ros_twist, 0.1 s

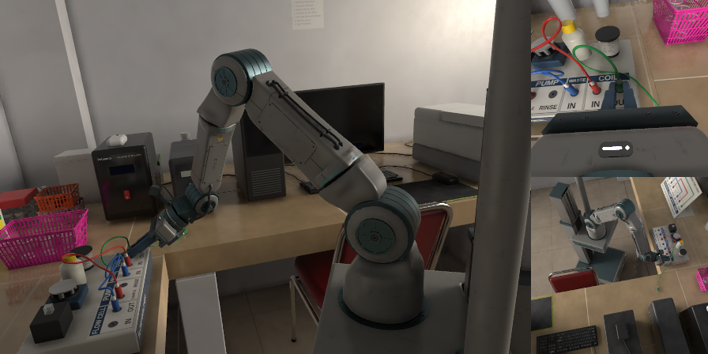R 665 -71 65, 74 42 -52, 49 -87 -1, 12. Base. Camera 69 629 486, 29 -91 -29, -96 -28 -8

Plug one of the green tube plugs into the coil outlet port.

twist: {linear: {x: 0.000, y: 0.000, z: 0.000}, angular: {x: 0.00, y: 0.00, z: 0.00}}
gripper: {position: 0.024}
cmd_vel: {linear: {x: 0.000, y: 0.000}, angular: {z: 0.00}}
